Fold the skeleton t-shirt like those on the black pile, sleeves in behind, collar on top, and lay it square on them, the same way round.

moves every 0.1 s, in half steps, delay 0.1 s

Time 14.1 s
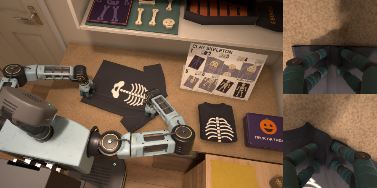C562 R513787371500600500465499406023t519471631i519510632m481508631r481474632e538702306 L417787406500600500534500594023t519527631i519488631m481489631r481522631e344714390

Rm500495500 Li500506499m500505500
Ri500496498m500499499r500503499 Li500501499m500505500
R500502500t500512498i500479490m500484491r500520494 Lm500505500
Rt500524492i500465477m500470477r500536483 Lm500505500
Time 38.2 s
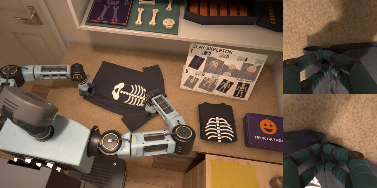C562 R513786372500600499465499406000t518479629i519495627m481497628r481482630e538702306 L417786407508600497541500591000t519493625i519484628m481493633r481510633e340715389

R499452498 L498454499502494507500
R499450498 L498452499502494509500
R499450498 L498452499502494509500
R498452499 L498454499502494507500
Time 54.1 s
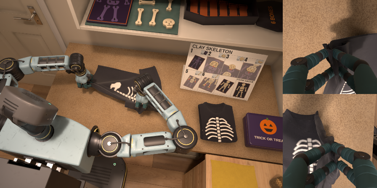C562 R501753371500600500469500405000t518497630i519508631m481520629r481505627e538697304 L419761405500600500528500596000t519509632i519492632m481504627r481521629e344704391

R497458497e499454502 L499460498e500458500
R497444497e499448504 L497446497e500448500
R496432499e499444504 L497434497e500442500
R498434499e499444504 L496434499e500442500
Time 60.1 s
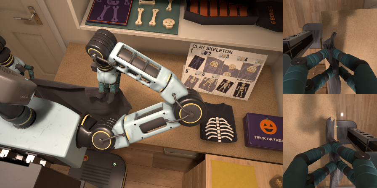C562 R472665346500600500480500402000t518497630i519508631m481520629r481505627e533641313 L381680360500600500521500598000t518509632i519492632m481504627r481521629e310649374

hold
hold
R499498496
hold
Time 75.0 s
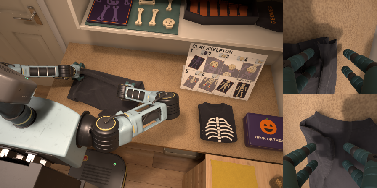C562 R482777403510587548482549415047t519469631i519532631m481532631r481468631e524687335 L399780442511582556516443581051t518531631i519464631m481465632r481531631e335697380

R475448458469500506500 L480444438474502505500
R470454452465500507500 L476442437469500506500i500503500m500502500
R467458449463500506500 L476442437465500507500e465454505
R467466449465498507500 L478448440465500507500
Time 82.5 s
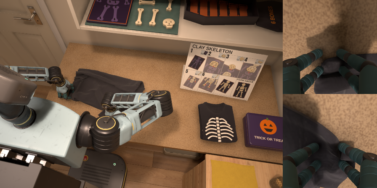C562 R458788365500600500472500404033t519473631i519522631m481523631r481475631e518692340 L384788405500600500528500596022t518518631i519480631m481481631r481525631e323694377

R499502498m500495500 Lt500496500i500504500m500505500r500499500
Ri500495500m500495500 Lt500496500i500504500m500505500r500500499
R501504498i500495500m500494500 Lt500496500i500504500m500505500r500499500
R501504498i500495500m500494500 Lt500496500i500504500m500505500r500500501
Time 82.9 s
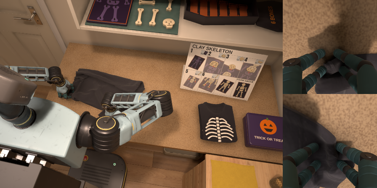C562 R458788365500600500472500404028t519472631i519517631m481520631r481475632e518692340 L384788405500600500528500596012t518513631i519485631m481486631r481526631e323694377

Ri500495500m500494500 Lt500496500i500504500m500505500r500501500
Ri500495500m500496499 Lt500496500i500504500m500506500
Ri500495500m500498499 Lt500496500i500499500m500505500
R500504500i500495500 Lt500496500m500506499
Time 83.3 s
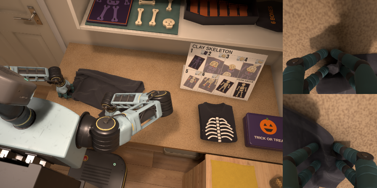C562 R458787365499600500472500404024t519472631i519512631m481519632r481475632e518692340 L384788404500600500528500596003t518508631i519489631m481491631r481527631e323694377

Ri500495500 Lt500495500m500506499r500500501
Ri500495500 Lt500495500
Ri500494500 Lt500495500m500506499
Ri500494500m500499500 Lm500506499
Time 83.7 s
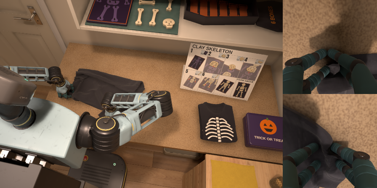C562 R458788365500600500472500404020t519472631i519508632m481519631r481475631e518692340 L384788404500600500529500596000t518503631i519487631m481494631r481527631e323694377

Rt500501499i500497498m500498499r500503499 Lt500499500i500501500m500501500r500499500
Rt500514496i500480489m500481492r500520493 Lt500489493i500519492m500517490r500481494
Rt500525491i500466476m500466481r500536483 Lt500479485i500534480m500530477r500464484
Rt500530487i500462467m500460472r500542474 Lt500473479i500541469m500535467r500456474
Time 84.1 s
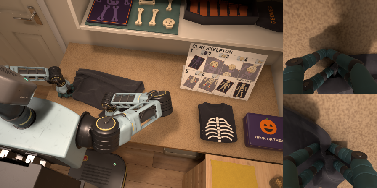C562 R458788365500600500471500404003t519479629i519498628m481509628r481485629e518692341 L384788405500600500528500596000t518499630i519489630m481503628r481520629e323694377

Rt500526487i500468471m500469477r500532478 Lm500532470r500461476
Ri500468471 L499504496t500475481
R499502498t500526488
hold
R501504498r500533478
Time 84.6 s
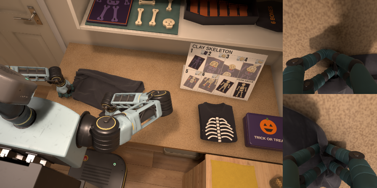C562 R458788365500600500472500404000t519481629i519496627m481504627r481489627e518692341 L384788405500600500528500596000t518498629i519489630m481503628r481519629e324694377

hold
hold
Ri500467471r500533477 L499506498
hold
hold
Rt500527487m500469476 L499504498
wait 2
R501504498
hold
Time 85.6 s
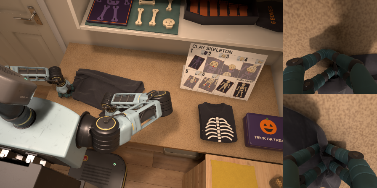C562 R458788365500600500472500404000t519480629i519496627m481504627r481489628e517692341 L384788405500600500528500596000t518498629i519489630m481503628r481519629e324694377

hold
L499506498
hold
L499504496
hold
hold
hold
L499506498
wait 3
R501498498 L497500497
R501490498 L495494496500500500500
R501482498498498499500i500468470 L491486495
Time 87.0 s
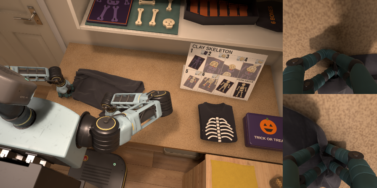C562 R458788365500600500472500404000t519480629i519496627m481504627r481489628e518692341 L384788405500600500528500596000t518498629i519489630m481503628r481519629e324694377

R499476496 L489478495500498500500
R499472496500498500500 L488474492
R500472494 L486474490500498500500
R500474494500498500500 L482476489500498500500
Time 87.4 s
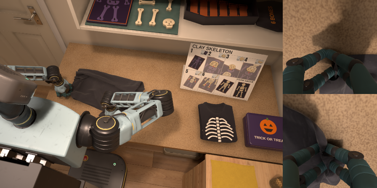C562 R458784365500600500473500404000t519480629i519496627m481504627r481489628e519690340 L382785404500600500528500596000t518498629i519489630m481503628r481519629e321693377

R500478492500496500500 L479480486500496500500
R499478487 L473482478
R500480484500496500500 L469484470500496500500
R500482479500496500500 L465486463500496500500
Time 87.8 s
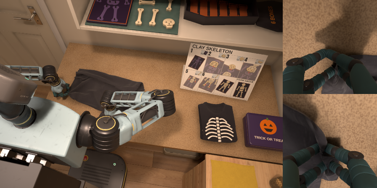C562 R458780364500600500474500403000t519480629i519496627m481504627r481489628e520689339 L378781402500600500526500597000t518498629i519489630m481503628r481519629e317690375

R499484475500496500500 L464488457500496500500
R497488472500496500500 L469492450500496500500
R496490470 L475494447
R495494467500496500500 L480496445498496499500
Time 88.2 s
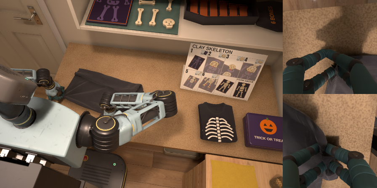C562 R458778360500600500476500403000t519480629i519496627m481504627r481489628e522688338 L373780395500600500524500597000t518498629i519489630m481503628r481519629e310688371

R494496463 L485498444
R494496461 L486500440
R494496457500498500500e501500496 L486500440499498502500
R492496456 L488500440500498500500
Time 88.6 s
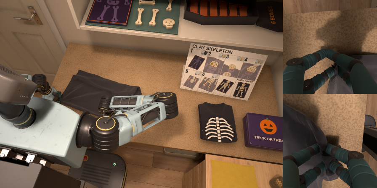C562 R457777354500600500478500402000t519480629i519496627m481504627r481489628e523688336 L370780386500600500522500598000t518498629i519489630m481503628r481519629e306687367

R490498456500498500500 L488500440500496500500
R490498454 L489498443
R492498456500498500500 L489498445
R494498457 L489500449
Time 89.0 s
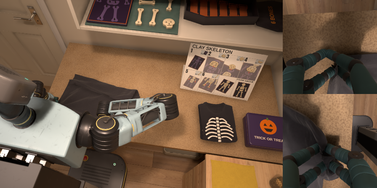C562 R455777347500600500479500402000t519480629i519496627m481504627r481489628e523689335 L368780377500600500520500598000t518498629i519489630m481503628r481519629e303687363

R494498461 L490500454
R493500465500498500500 L493500459
R494500469 L493498465
L494500476
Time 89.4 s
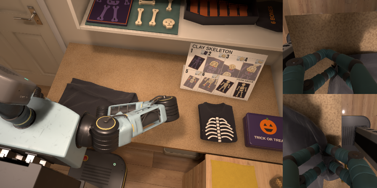C562 R454777341500600500480500402000t519480629i519496627m481504627r481489628e523690334 L366780370500600500520500598000t518498629i519489630m481503628r481519629e301687360

Le499496502
L500500494500498500500
hold
hold
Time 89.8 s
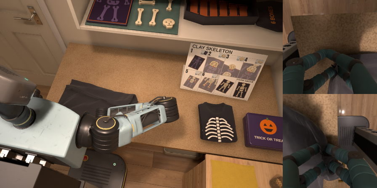C562 R454777340500600500480500402000t519480629i519496627m481504627r481489628e523691333 L366780367500600500520500598000t518498629i519489630m481503628r481519629e300686360

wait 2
R501494502500504500500 L501496502499504502500
R504490509498508499500 L502494509499508502500
R505486518 L501490517498508501500
R508482523498504501500 L502490521
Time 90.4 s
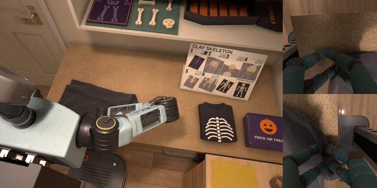C562 R454776340500600500479500402000t519480629i519496627m481504627r481489628e523691333 L366779368500600500521500598000t518498629i519489630m481503628r481519629e300686361

R508480529496502501500 L503488526496502501500
R509480534 L502488530496500501500
R510480538494500500500 L503486534493500502500
R511482543491500502500e500474516 L502486536491500502500
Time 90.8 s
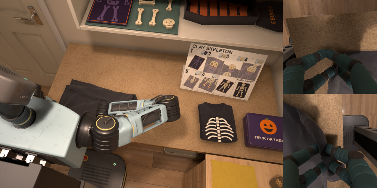C562 R455773345500600498476498403000t519480629i519496627m481504627r481489628e524688334 L366778372499600498523503597000t518498629i519489630m481503628r481519629e301685362

R511482549489500503500 L506486539489500501500
R514484552487500503500 L505486541487500503500
R513486556485500502500 L505488543484500504500
R515488558485500502500 L505490543484500504500
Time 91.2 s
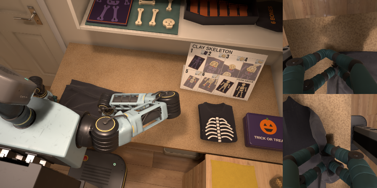C562 R457770352499600492477491403000t519480629i519496627m481504627r481489628e524684336 L367776378498600492523509597000t518498629i519489630m481503628r481519629e303685365

R514496560482500503500 L506498543482500503500
R514504562482500503500 L506504545482500503500
R512514561482500505500 L506510543482500503500
R510522559482500503500 L507516541482500503500
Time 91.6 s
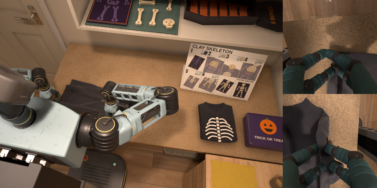C562 R460770362497598482477482404000t519480629i519496627m481504627r481489628e522683340 L368775386496598482523519596000t518498629i519489630m481503628r481519629e307686369

R509528550484500504500 L507518535485500502500
R508530544487500503500 L506520529487500503500
R507532535491500504500 L506520524489500501500
R506534529493500502500 L505522520491500502500
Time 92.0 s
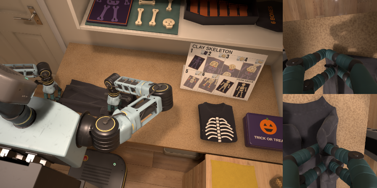C562 R461774371495596472478472407000t519480629i519496628m481504627r481489628e517685344 L369778392494596472523528593000t518498629i519489630m481503628r481519629e313688373

R506534524493500502500 L504522516493500502500
R505534520 L503522513495500503500
R502532515496500501500 L504520509496500501500
R501526511i500467470 L502516507
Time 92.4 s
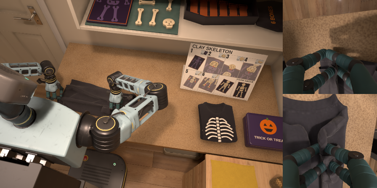C562 R462779376493594468478467408000t519480629i519496628m481504627r481489628e513689347 L369781395493594468522533592000t518498629i519489630m481503628r481519629e318691376

R501518504 L501510504
hold
hold
hold
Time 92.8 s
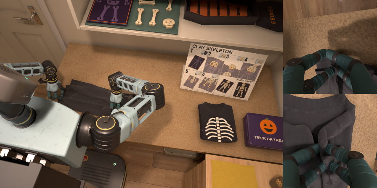C562 R463783377493594466478466409000t519480629i519496628m481504627r481489628e511691348 L370784396493594466522534591000t518498629i519489630m481503628r481519629e320692376

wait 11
R500500494 L499500496
R499502489 L499502496
R497502482 L499504496
R497504481 L499504496
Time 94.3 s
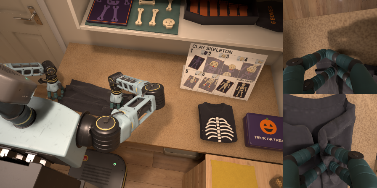C562 R462783377493594467478466409000t519480629i519496628m481504627r481489628e511691348 L370784396493594467522534591000t518498629i519489630m481503628r481519629e320692376

R497504481 L500504494
R499504483
hold
R500502494
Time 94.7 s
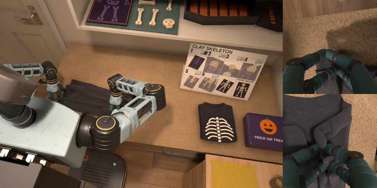C562 R462784374493594467478466408000t519480629i519496628m481504627r481489628e512691347 L370785396493594467522534591000t518498629i519489630m481503628r481519629e320693376

hold
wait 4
Lt500476482i500539470m500531471
R499500498498502499500t500521492i500477481m500478485r500525485 Lt500485489i500531480m500522482r500469484
R499498498t500507499i500503498m500500499r500505498 Lt500507499i500508495m500497498r500488496
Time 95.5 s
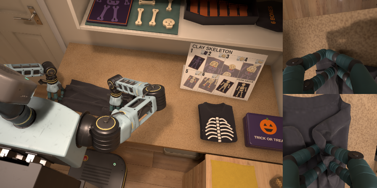C562 R462784374493594467478466409000t519480629i519496628m481504627r481489628e512691347 L370785395493594467522534591000t518498629i519489630m481503628r481519629e320693376

Rt500496502i500526503m500519504r500488503 L501498498t500522502i500488501m500475503r500504501
R501496498500500500500t500492502i500530503m500523504r500484503 L501496498t500522502i500484502m500471503r500508502
Ri500528502m500522503r500483503 L501494498t500519502m500472503r500512503
R502492501i500513501m500511502r500491502 L500492500i500491501m500487501r500507502
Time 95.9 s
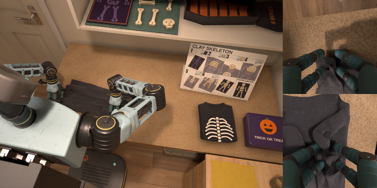C562 R462784374493594466477465409027t519476631i519519631m481520630r481479630e511691347 L370785395493594467522534591023t518519631i519480631m481481631r481522630e320693376

R501490502t500499500i500504500m500503500 L499490502m500496500r500502500
R503482505502500501500i500499500r500500501 L500484506m500501500
R502476507504500499500m500499500r500501500 L500476508504500501500
R503464511508500500500 L499464512506500500500
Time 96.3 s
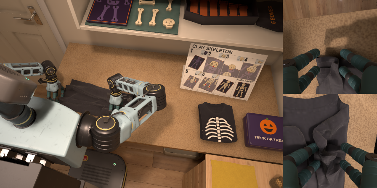C562 R462782374493594467477466409037t519474631i519527631m481526631r481473632e512691347 L370783396493594467522534591035t518526631i519474631m481473631r481526631e320692376

R503452518511500499500 L496454515511500499500
R500440521515500498500e518462501 L493444517516500496500e470464496
R499432525520500495500 L489436518520500495500
R495430524524500494500 L486434513524500494500
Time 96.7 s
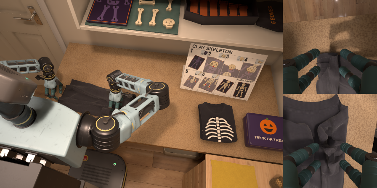C562 R462775378494596473477472407036t519474631i519526631m481526631r481474631e515687346 L369775399494596473523528593035t518526631i519474631m481474631r481526631e316688376

R492432523526500495500 L484436506526500495500
R491440518524500494500 L484446500524500494500
R490452514520500495500 L487458496520500495500
R493470509513500497500 L490472497513500497500
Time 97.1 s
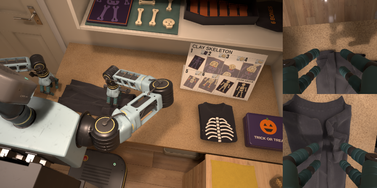C562 R461764382497599487476487404036t519474631i519526631m481526631r481474631e518680346 L366766401497599487523513596035t518526631i519474631m481474631r481526631e308682372

hold
hold
hold
hold
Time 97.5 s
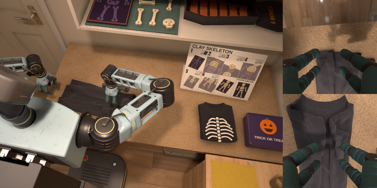C562 R460761383498600491476491403036t519474631i519526631m481526631r481474631e519678346 L365763401498600491523509597035t518526631i519474631m481474631r481526631e305680370

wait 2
B500501500
B500502500
B500504500
B500505500
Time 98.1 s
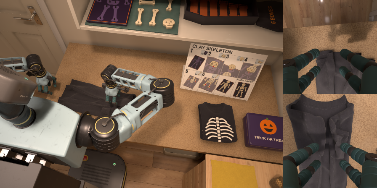C562 R460761383498600491476491403036t519474631i519526631m481526631r481474631e519678346 L365763401498600491523509597035t518526631i519474631m481474631r481526631e305680370

B500506500
B500507500
B500508500
B500508500
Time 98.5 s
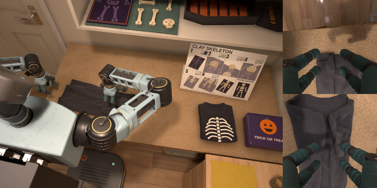C562 R458761383498600491476491403036t519474631i519526631m481526631r481474631e516678346 L363763401498600491523509597035t518526631i519474631m481474631r481526631e302680370

B500509500
B500510500
B500510500
B500510501
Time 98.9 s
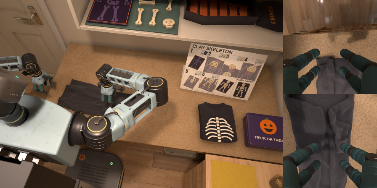C562 R454761384498600491476491403036t519474631i519526631m481526631r481474631e512678347 L359763402498600491523509597035t518526631i519474631m481474631r481526631e299680371

B500511501
B500511500
B500510500
B500510500
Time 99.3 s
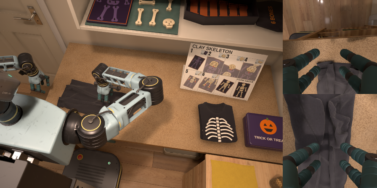C562 R448761385498600491476491403036t519474631i519526631m481526631r481474631e506678348 L353763403498600491523509597035t518526631i519474631m481474631r481526631e293680372

B500509500
B500509500
B500508500
B500507500
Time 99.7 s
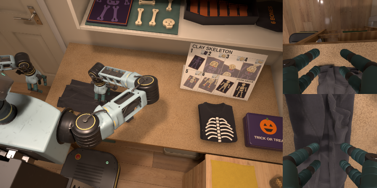C562 R445761386498600491477491403036t519474631i519526631m481526631r481474631e503678349 L350763404498600491523509597035t518526631i519474631m481474631r481526631e290680372

B500506500
B500505500
B500504500
B500503500
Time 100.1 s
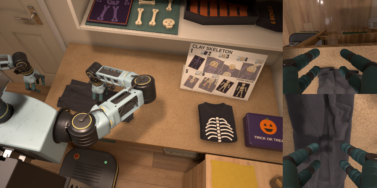C562 R442761387498600491476491403036t519474631i519526631m481526631r481474631e501678349 L347763404498600491523509597035t518526631i519474631m481474631r481526631e287680373

hold
hold
hold
hold
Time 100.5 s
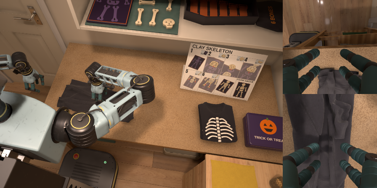C562 R441761387498600491476491403036t519474631i519526631m481526631r481474631e500678350 L346763405498600491523509597035t518526631i519474631m481474631r481526631e286680373

hold
hold
hold
hold
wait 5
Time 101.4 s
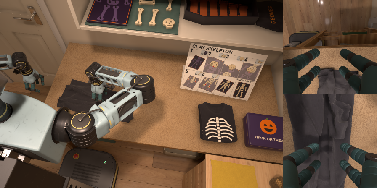C562 R442761387498600491476491403036t519474631i519526631m481526631r481474631e500678350 L347763405498600491523509597035t518526631i519474631m481474631r481526631e286680373

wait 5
R496498507502492501500t500496500i500504500m500504500r500496500 L505496495502492501500t500504500i500496500m500496500r500504500
R489496518502484501500 L508494492502484501500
R484496527504478501500 L513494489502478501500
R479494529504474501500 L516494488502474501500
R476494533503472503500 L518492488501472502500
